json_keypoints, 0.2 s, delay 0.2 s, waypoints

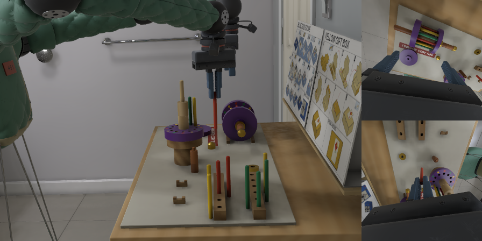R 778 -260 228, 0 0 -100, -99 -15 0, 8. L 864 57 242, 0 0 -100, 0 -100 0, 110. Camera 647 -1590 509, 2 97 -26, 100 -4 -5
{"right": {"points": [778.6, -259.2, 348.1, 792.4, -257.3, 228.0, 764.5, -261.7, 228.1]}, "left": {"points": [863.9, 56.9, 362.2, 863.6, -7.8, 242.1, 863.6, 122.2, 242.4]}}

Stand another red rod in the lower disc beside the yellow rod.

{"right": {"points": [732.4, -194.9, 344.9, 742.1, -193.9, 224.8, 722.3, -196.4, 224.9]}, "left": {"points": [863.6, 57.1, 362.3, 863.6, -7.7, 242.2, 863.5, 122.3, 242.4]}}
